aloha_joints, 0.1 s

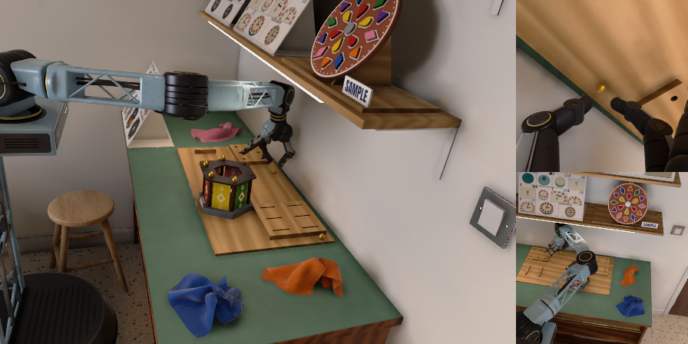R joints 30 85 78 73 99 -69 85, 914 94 71, 13 13 -98, -73 68 0, 26, tips 0 -26 176, 30 125 157, 0 23 178, -30 125 157. Torso joints 565. Base. Camera 356 -1284 748, 30 84 -45, 95 -28 12
[0.529, 1.489, 1.364, 1.281, 1.724, -1.212, 1.476, 0.17, 0.000, -0.026, 0.176, 0.030, 0.125, 0.157, 0.000, 0.023, 0.178, -0.030, 0.125, 0.157, 0.565, 0.000, 0.000, 0.000]

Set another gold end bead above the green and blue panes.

[0.527, 1.494, 1.360, 1.279, 1.721, -1.206, 1.475, 0.17, 0.000, -0.026, 0.176, 0.030, 0.125, 0.157, 0.000, 0.024, 0.178, -0.030, 0.126, 0.156, 0.565, 0.000, 0.000, 0.000]
